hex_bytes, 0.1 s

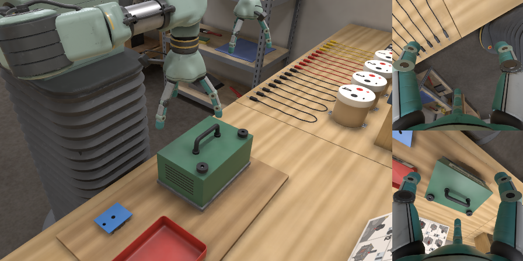R -19 410 635, 0 100 0, 64 0 77, 142, tips 0 -82 147, 71 41 147, -71 41 147. L 177 406 1056, 0 100 0, -63 0 -77, 142, tips 0 82 147, 71 -41 147, -71 -41 147. Base. Camera 632, 1 60 80, 100 -2 0

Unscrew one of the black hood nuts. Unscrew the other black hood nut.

77A7768258038048E403A80084C8007C07DA8008407DA80080080080080080080002D8007B38007C0826800840826800800800800
